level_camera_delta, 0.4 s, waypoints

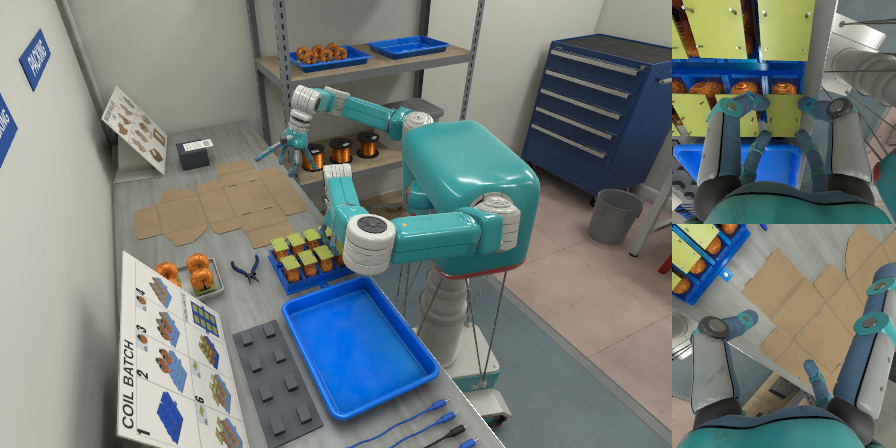R -168 596 1140, -34 93 -15, -41 0 91, 75, tips 0 -44 123, 96 0 108, 0 44 123, -96 0 108. L -6 722 909, 1 100 -1, 33 1 94, 47, tips 0 29 123, 30 0 123, 0 -31 122, -30 0 122. Base. Camera 1604, -1 58 81, 100 2 0

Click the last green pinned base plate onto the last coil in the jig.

R500500500500500500501t500500500i500500500m500500500r500500499 L500501500501500500507t500505500i503500500m500498500r496500500 B500500500
